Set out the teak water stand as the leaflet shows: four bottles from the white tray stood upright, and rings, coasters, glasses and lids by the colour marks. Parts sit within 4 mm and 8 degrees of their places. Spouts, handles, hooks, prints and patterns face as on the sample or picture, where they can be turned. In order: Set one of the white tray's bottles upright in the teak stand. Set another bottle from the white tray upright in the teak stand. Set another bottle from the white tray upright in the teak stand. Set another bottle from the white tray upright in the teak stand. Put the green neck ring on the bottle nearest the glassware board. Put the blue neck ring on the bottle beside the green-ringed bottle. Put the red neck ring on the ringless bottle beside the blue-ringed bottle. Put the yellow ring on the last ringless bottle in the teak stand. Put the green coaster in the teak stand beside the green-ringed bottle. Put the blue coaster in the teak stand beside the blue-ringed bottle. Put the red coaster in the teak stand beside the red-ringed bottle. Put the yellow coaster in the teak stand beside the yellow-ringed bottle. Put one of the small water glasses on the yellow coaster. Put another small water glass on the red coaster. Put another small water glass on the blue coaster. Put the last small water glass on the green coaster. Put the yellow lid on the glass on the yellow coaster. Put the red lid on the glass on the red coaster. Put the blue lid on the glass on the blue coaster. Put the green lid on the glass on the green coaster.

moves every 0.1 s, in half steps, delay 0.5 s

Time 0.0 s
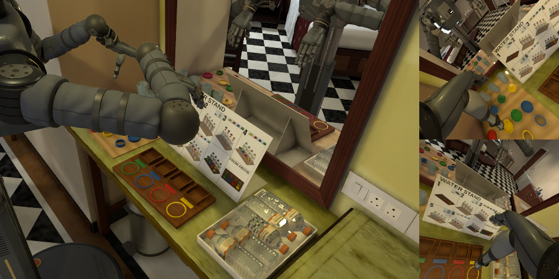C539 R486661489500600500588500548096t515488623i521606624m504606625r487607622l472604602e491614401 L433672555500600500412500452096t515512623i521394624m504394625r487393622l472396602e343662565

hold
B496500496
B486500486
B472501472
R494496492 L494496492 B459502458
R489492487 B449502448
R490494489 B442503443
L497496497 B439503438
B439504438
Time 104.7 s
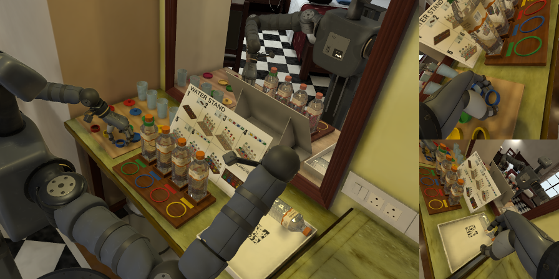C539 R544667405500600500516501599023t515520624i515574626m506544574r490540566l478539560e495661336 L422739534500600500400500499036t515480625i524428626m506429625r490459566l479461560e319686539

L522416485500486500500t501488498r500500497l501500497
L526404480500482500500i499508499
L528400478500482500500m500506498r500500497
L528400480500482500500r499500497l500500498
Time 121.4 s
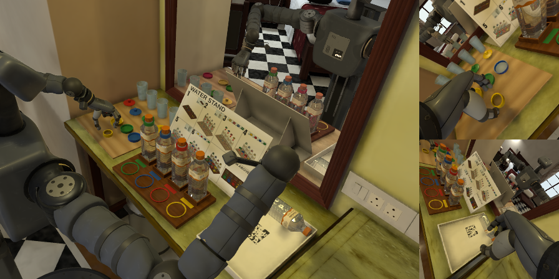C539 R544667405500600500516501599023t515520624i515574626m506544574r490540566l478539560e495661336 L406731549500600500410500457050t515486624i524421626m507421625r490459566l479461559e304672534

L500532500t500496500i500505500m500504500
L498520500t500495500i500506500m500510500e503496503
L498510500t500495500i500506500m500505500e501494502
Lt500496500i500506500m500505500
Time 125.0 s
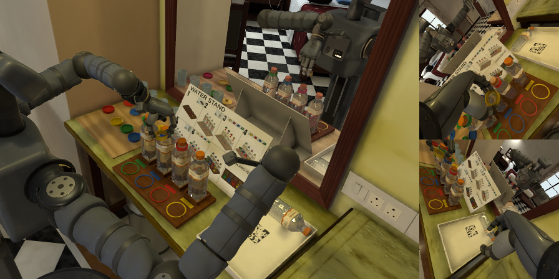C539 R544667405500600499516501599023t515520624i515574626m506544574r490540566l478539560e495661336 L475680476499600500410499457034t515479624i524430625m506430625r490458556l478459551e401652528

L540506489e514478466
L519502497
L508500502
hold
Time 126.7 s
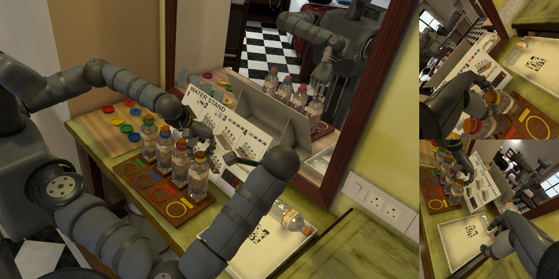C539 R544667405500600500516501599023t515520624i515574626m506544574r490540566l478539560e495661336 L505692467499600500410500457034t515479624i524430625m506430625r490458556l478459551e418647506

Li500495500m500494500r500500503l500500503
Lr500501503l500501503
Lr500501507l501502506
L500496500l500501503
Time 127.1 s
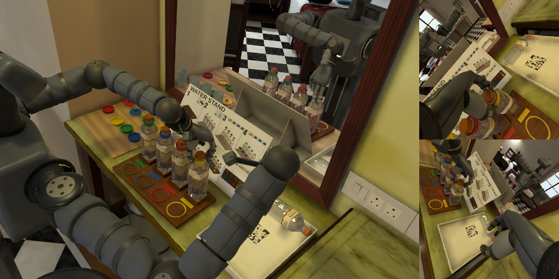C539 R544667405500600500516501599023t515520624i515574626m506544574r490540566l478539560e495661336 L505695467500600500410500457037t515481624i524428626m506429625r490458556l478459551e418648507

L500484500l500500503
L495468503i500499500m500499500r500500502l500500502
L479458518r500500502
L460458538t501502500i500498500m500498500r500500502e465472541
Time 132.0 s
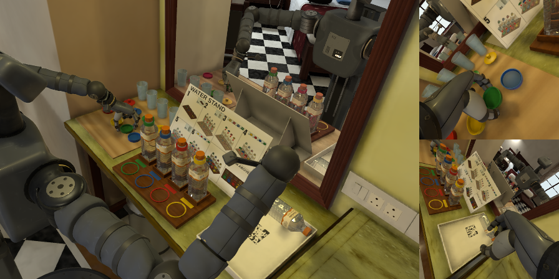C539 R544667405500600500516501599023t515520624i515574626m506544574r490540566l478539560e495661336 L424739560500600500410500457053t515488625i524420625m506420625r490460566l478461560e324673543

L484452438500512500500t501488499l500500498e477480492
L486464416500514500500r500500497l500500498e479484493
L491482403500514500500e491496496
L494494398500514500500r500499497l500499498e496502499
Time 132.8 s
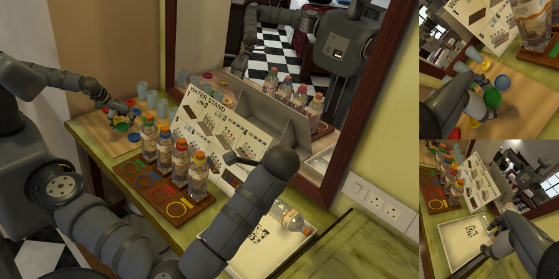C539 R544667405500600500516501599023t515520624i515574626m506544574r490540566l478539560e495661336 L421729547500600501407500464049t515486624i524421625m506421625r490460560l479460555e319669542

L536502404498514500500
L554506416498512500500r499499499
L563512427500510500500e612522513
L560518447500506500500e599516506
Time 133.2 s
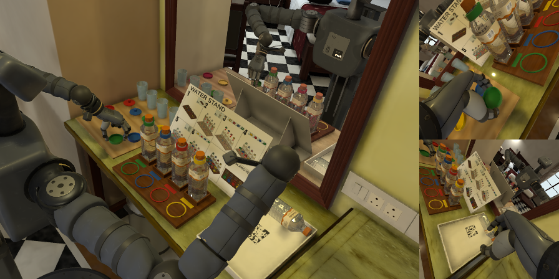C539 R544667405500600500516501599023t515520624i515574626m506544574r490540566l478539560e495661336 L420729525500600500403500474049t515486624i524421625m506421625r490459558l478459553e320670542

L550518465500504500500
L531514481
L516508492
hold
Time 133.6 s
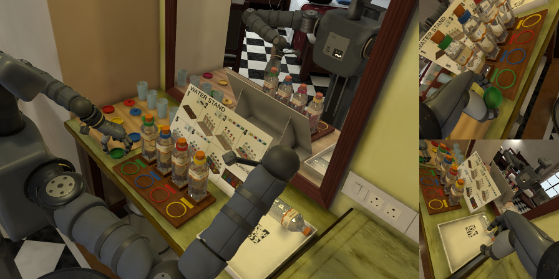C539 R544667405500600499516501599023t515520624i515574626m506544574r490540566l478539560e495661336 L428729505500600500401500484049t515486624i524421625m506421625r490458556l478459551e336674546

hold
L500500500
hold
L500502500
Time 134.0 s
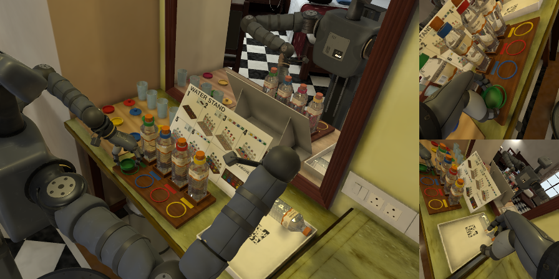C539 R544667405500600499516501599023t515520624i515574626m506544574r490540566l478539560e495661336 L438733496499600500401499487049t515486624i524421625m506421625r490458556l478459551e353677546

L500504502
L500508502
L500508502
L500506500t501490499i500506500m500504500
L500504500t500497500i500502500m500501500
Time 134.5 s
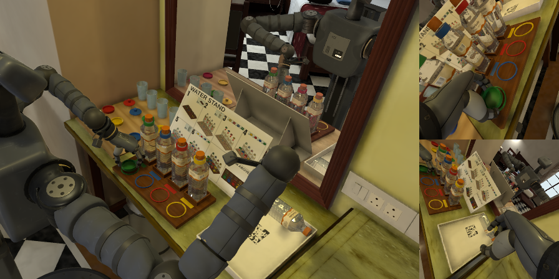C539 R544667405500600500516501599023t515520624i515574626m506544574r490540566l478539560e495661336 L439733496499600500401500487049t515486624i524421625m506421625r490458556l478459551e354678546

L500504500t500501500i500499500m500499500
Lt500502500i500498500m500498500
Lt500503500i500497500m500497500
Lt500504500i500496500m500496500
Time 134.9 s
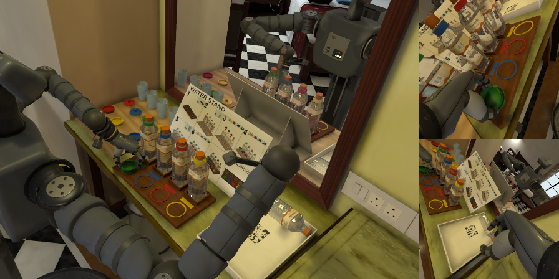C539 R544667405500600499516501599023t515520624i515574626m506544574r490540566l478539560e495661336 L439735496499600500401500487049t515486624i524421625m506421625r490458556l478459551e354679546

Lt500504500i500496500m500495500r500500503l500501501
Lr500501503l501502505
Li500498500r500502507l500501504
L500498500r500500504
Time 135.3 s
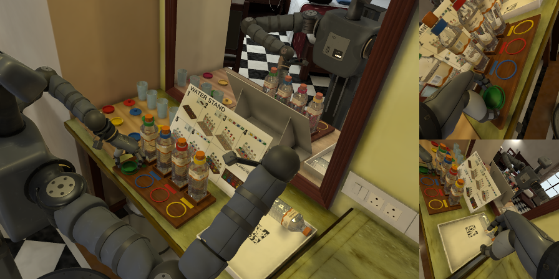C539 R544667405500600499516501599023t515520624i515574626m506544574r490540566l478539560e495661336 L439736496499600500401500487053t515488624i524419625m506420625r490458556l478459551e354679546

L496488501500498500500r500500503l500500502
L487478503500496500500m500499500r500500502
L460482513500492500500r500500502l501500502
L436490527500486500500t500501500i500499500r500500502
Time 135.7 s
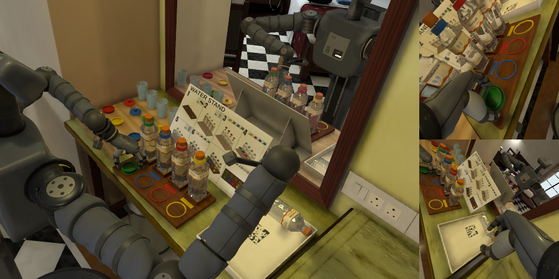C539 R544667405500600499516501599023t515520624i515574626m506544574r490540566l478539560e495661336 L439736496499600500401500487062t515492624i524415625m506415625r490458559l478460554e354679546

L437494555500482500500r500500502l501500502
L456496578500482500500m500499500e413480493
L480500592500484500500e432476492
L499500595500484500500r500501501l500501501
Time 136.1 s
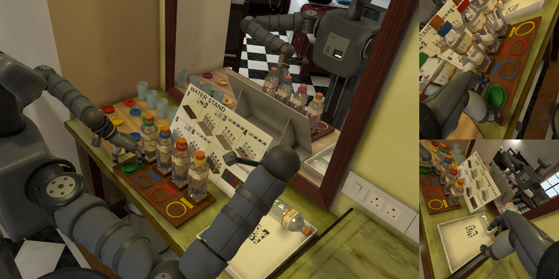C539 R544667405500600500516501599023t515520624i515574626m506544574r490540566l478539560e495661336 L437733497500600500401500485063t515492624i524415625m506414625r490459563l478460557e353678546

L515500596500482500500
L522500596500484500500
L527500593500486500500
L528498587500488500500
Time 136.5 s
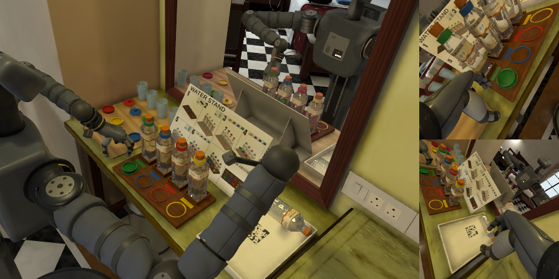C539 R544667405500600500516500599023t515520624i515574626m506544574r490540566l478539560e495661336 L426731510500600500404500473064t515493624i524414625m506413625r490459565l479460559e336675546

L526498570502492500500
L518500552e514494503
L511500531e510492502
L506498518
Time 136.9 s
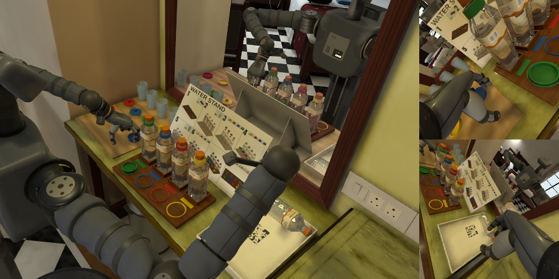C539 R544667405500600500516501599023t515520624i515574626m506544574r490540566l478539560e495661336 L429732530500600500408500461064t515493624i524414625m506413625r490460566l478461559e330673545

hold
hold
hold
L500516500
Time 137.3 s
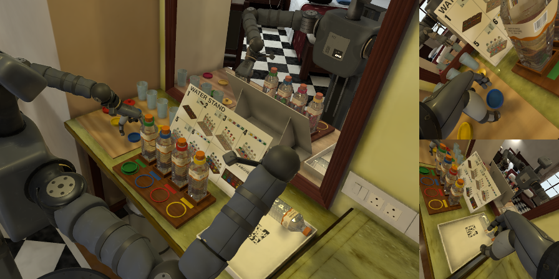C539 R544667405500600499516501599023t515520624i515574626m506544574r490540566l478539560e495661336 L434732544499600500410499457064t515493624i524414625m506413625r490460566l478461559e333672546

L500532500
L500536500
L500530500t500496500i500505500m500504500
L500520500t500495500m500505500
L500510500i500505500m500505500
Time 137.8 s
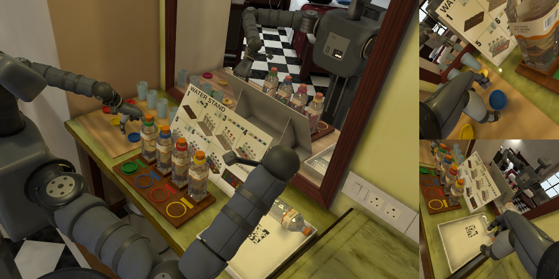C539 R544667405500600499516501599023t515520624i515574626m506544574r490540566l478539560e495661336 L434731546499600500410500457064t515493624i524414625m506413625r490460566l478461559e333671546

Lt500495500i500505500m500505500
Lt500496500m500505500
Lt500496500
Lt501498500i499501500m500501500
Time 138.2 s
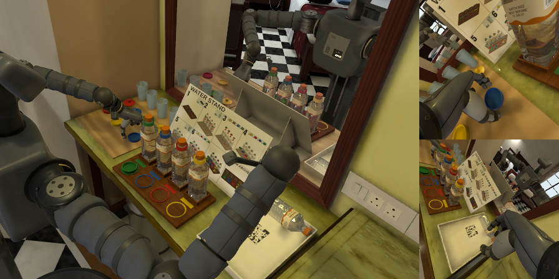C539 R544667405500600499516501599023t515520624i515574626m506544574r490540566l478539560e495661336 L435738546499600500410500457063t515492624i524415625m506414625r490460566l478461559e334674546

L499498498t501492500i499503500m500502500r500500498l501499498
L496490493t501487498i499506499m500504499r500500497
L492478484500502500500m500505499l501499497
L479470458500506500500t500487498i499509499m500507499r500500497
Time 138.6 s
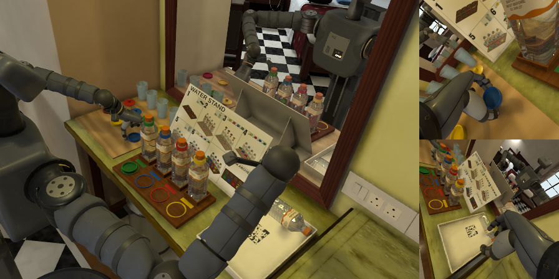C539 R544667405500600500516501599023t515520624i515574626m506544574r490540566l478539560e495661336 L435739546499600500410500457052t515487624i524420625m506420625r490460566l478461559e334675546

L465466434500510500500r500500497l501500498
L458466420500512500500l500500498e465486493
L457468413498512500500r500500497l500500498e473482493
L463476408498512500500
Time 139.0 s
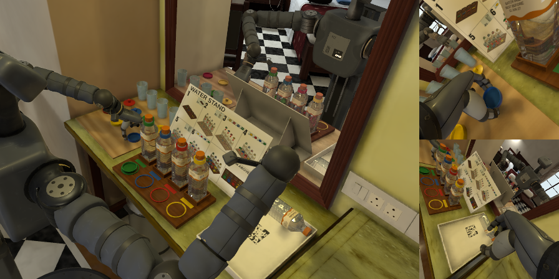C539 R544667405500600499516501599023t515520624i515574626m506544574r490540566l478539560e495661336 L434739545499600500410500457050t515486625i524420625m506420625r490460565l479461558e334675545

L473484407500512502500i500508499r500499497l500499498
L504490408500512502500
L536494410500512502500
L556496415500512500500r500499498l500499498
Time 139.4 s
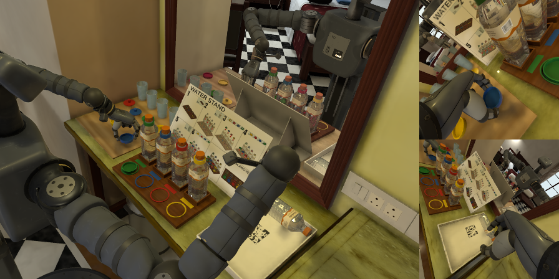C539 R544667405500600499516501599023t515520624i515574626m506544574r490540566l478539560e495661336 L428732533500600501407500463049t515486624i524421625m506421625r490460561l479460555e328672544

L565498419498512500500e617510508
L568498424498512500500
L570500426500512500500r500499499
L571508429500510500500
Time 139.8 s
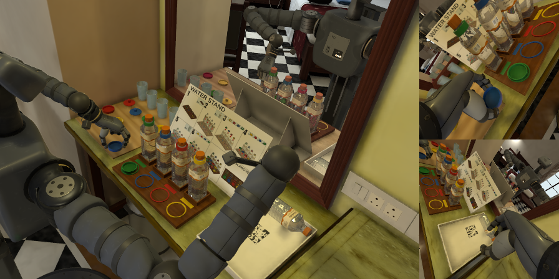C539 R544667405500600499516501599023t515520624i515574626m506544574r490540566l478539560e495661336 L423728513500600501404500471049t515486624i524421625m506421625r490459558l478459553e329672545

L571516437500508500500e603516476
L561522453500506500500
L544526472
L526522488
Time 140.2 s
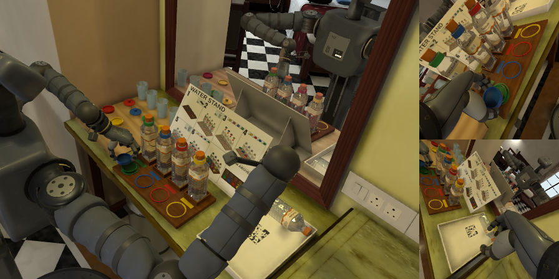C539 R544667405500600499516501599023t515520624i515574626m506544574r490540566l478539560e495661336 L436727495500600500402500480049t515486624i524421625m506421625r490459557l478458551e354675547

L511514497
L504504499
hold
hold
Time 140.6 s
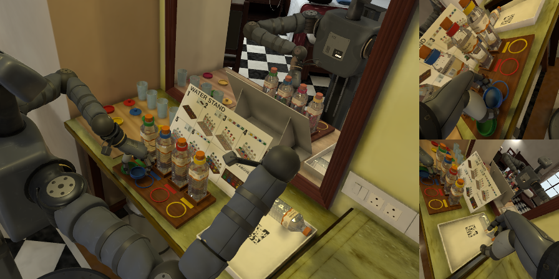C539 R544667405500600499516501599023t515520624i515574626m506544574r490540566l478539560e495661336 L451730482499600500401499486049t515486624i524421625m506421625r490458556l478458551e376678542

hold
L501506502
L503510503t501490499i499506500m500505499r500499500
L501510502t500497500i500502500m500502500r500499500
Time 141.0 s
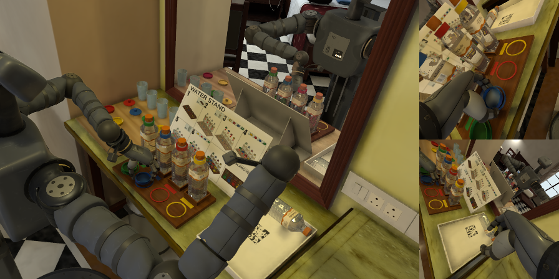C539 R544667405500600499516501599023t515520624i515574626m506544574r490540566l478539560e495661336 L455734480499600500401499486049t515486624i524421625m506421625r490458556l478458551e380681540

L500506500t500501500i500499500m500499500r500501500
Lt500502500i500498500m500498500r500501500
Lt500503500i500496500m500496500
Lt500504500i500496500m500495500
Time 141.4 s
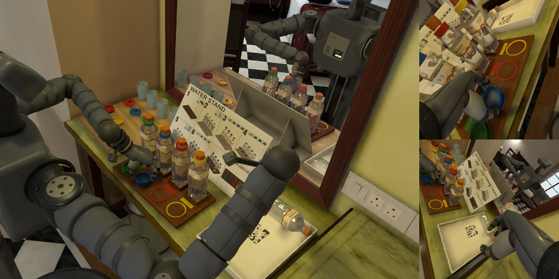C539 R544667405500600500516501599023t515520624i515574626m506544574r490540566l478539560e495661336 L455734480499600500401499486049t515486624i524421625m506421625r490458556l478458551e380681540

Lt500504500i500495500m500495500r500500503l501502504
Lr500501504l500501503
Li499498500r500501507l501502506
L498498500l500501504
